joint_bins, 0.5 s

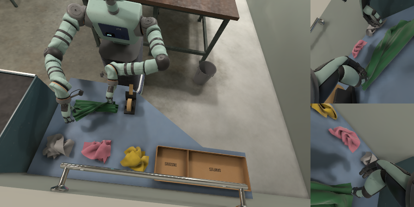R joints 85 33 -41 66 72 -95 67, 724 -116 70, -8 0 -100, 100 4 -8, 38, tips 13 14 104, 18 65 105, 3 65 105. L joints 103 48 -89 113 68 -95 127, 581 62 45, 17 5 -98, -99 -1 -17, 0, tips 13 -37 103, 17 -48 105, 3 -43 104. Torso joints 119. Base. Camera 961 297 875, -44 5 -90, -12 99 11

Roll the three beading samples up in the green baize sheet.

102 144 134 157 129 164 68 114 128 129 128 128 127 128 128 127 128 128 128 128 128 128 128 128 0 128 128 128 128 128 128 128 128 128 128 128 128 128
